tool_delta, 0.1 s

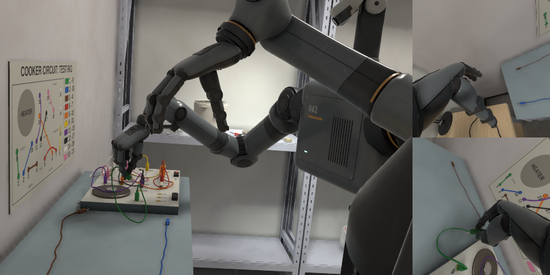R -209 321 1182, -8 99 12, -77 1 -63, 0, tips 15 37 123, 24 56 125, 6 45 63, -14 43 56. L -20 96 665, 0 100 0, 93 0 36, 96, tips 17 13 122, 29 -106 123, 6 -107 125, -18 -107 121. Base. Camera 468, 1 17 99, 100 -8 0

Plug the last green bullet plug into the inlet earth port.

R478465509487486483500t507522491i498478489m500500500r500500500 L500500500500500500500 B500500500
